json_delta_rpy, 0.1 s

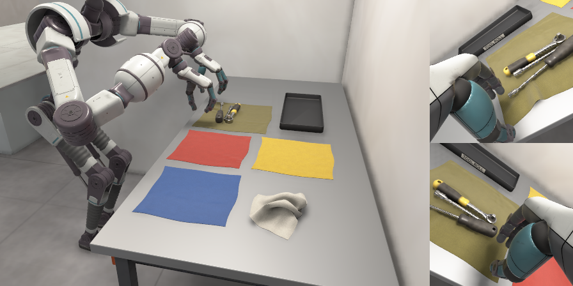R 656 -149 935, 1 0 -100, 100 2 1, 36, tips 21 30 154, 30 86 155, 6 86 154. L 636 95 931, 2 0 -100, -100 0 -2, 64, tips 22 -17 154, 30 -100 155, 6 -101 155. Base. Camera 1040 -1446 1435, -22 87 -44, 97 24 0

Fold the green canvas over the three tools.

{"right": {"position": {"x": 0.1, "y": 0.4, "z": -0.6}, "grip": 0.29}, "left": {"position": {"x": -0.8, "y": 0.2, "z": -1.7}, "grip": 0.47, "thumb": {"thumb_x": 0.0, "thumb_y": -1.1, "thumb_z": 0.0}, "index": {"index_x": 0.0, "index_y": 2.0, "index_z": 0.0}, "middle": {"middle_x": 0.0, "middle_y": 1.7, "middle_z": 0.0}}}
